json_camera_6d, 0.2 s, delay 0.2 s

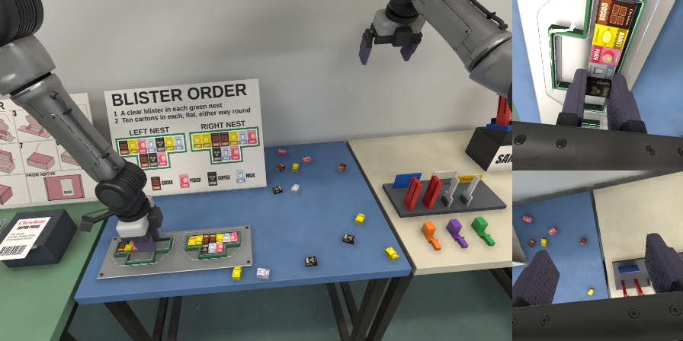R 316 -287 724, 4 48 87, 100 -8 0, 94. L -250 163 684, 7 77 63, -6 -63 78, 25. Base. Camera 576, -6 -77 -63
{"right": {"position": [0.316, -0.287, 0.724], "rotation": [-0.075, -0.871, 0.485, 0.996, -0.084, 0.004], "gripper": 0.094}, "left": {"position": [-0.250, 0.163, 0.684], "rotation": [-0.996, 0.089, -0.002, -0.057, -0.629, 0.776], "gripper": 0.025}, "base": [0.000, 0.000, 0.000]}

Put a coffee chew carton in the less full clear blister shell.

{"right": {"position": [0.316, -0.287, 0.724], "rotation": [-0.076, -0.871, 0.485, 0.996, -0.084, 0.004], "gripper": 0.094}, "left": {"position": [-0.251, 0.163, 0.685], "rotation": [-0.996, 0.089, -0.001, -0.057, -0.629, 0.776], "gripper": 0.035}, "base": [0.000, 0.000, 0.000]}
